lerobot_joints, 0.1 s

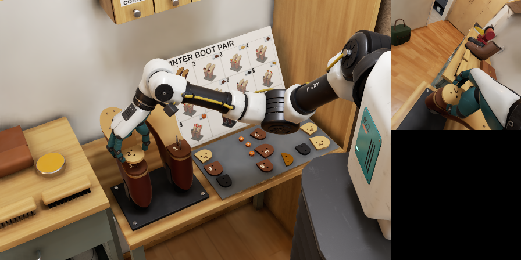R joints 20 30 95 44 -80 -20, 522 -353 986, 0 0 -100, 91 42 0, 51, tips 15 14 124, 24 80 125, 6 80 125, -10 42 59, -22 41 54. Torso joints 459. Base. Camera 368 581 1912, -1 -73 -68, -100 6 -4
{"j1.pos": 20.5, "j2.pos": 29.8, "j3.pos": 95.0, "j4.pos": 44.0, "j5.pos": -80.4, "j6.pos": -20.3, "grip.pos": 53, "thumb_x.pos": 14.8, "thumb_y.pos": 13.8, "thumb_z.pos": 124.5, "index_x.pos": 23.8, "index_y.pos": 79.8, "index_z.pos": 125.4, "middle_x.pos": 6.3, "middle_y.pos": 80.0, "middle_z.pos": 125.0, "ring_x.pos": -10.2, "ring_y.pos": 41.7, "ring_z.pos": 59.1, "little_x.pos": -21.9, "little_y.pos": 40.6, "little_z.pos": 53.6, "t1.pos": 458.7, "forward.pos": 0.0, "left.pos": 0.0, "turn_left.pos": 0.0}

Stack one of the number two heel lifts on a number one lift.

{"j1.pos": 19.8, "j2.pos": 29.5, "j3.pos": 94.4, "j4.pos": 43.7, "j5.pos": -79.3, "j6.pos": -20.9, "grip.pos": 38, "thumb_x.pos": 15.2, "thumb_y.pos": 20.4, "thumb_z.pos": 124.0, "index_x.pos": 23.9, "index_y.pos": 77.1, "index_z.pos": 124.5, "middle_x.pos": 6.3, "middle_y.pos": 76.4, "middle_z.pos": 124.5, "ring_x.pos": -10.5, "ring_y.pos": 41.2, "ring_z.pos": 59.1, "little_x.pos": -21.5, "little_y.pos": 40.6, "little_z.pos": 53.9, "t1.pos": 458.7, "forward.pos": 0.0, "left.pos": 0.0, "turn_left.pos": 0.0}
